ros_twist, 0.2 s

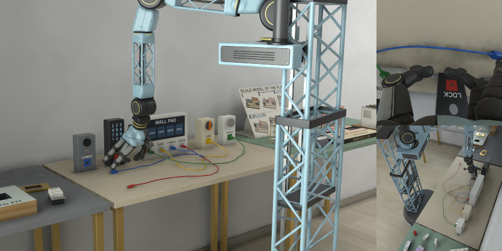R 669 182 29, 36 -9 -93, 16 99 -3, 22, tips 0 -24 158, 30 126 156, 0 21 160, -30 125 157. Base. Camera -912 1798 638, 60 -77 -20, -79 -62 1

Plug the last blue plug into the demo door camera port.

twist: {linear: {x: 0.006, y: -0.007, z: 0.000}, angular: {x: 0.00, y: 0.00, z: 0.00}}
gripper: {position: 0.022}
thumb: {thumb_x: 0.000, thumb_y: 0.000, thumb_z: 0.000}
index: {index_x: 0.000, index_y: 0.000, index_z: 0.000}
middle: {middle_x: 0.000, middle_y: 0.000, middle_z: 0.000}
ring: {ring_x: 0.000, ring_y: 0.000, ring_z: 0.000}
cmd_vel: {linear: {x: 0.000, y: 0.000}, angular: {z: 0.00}}
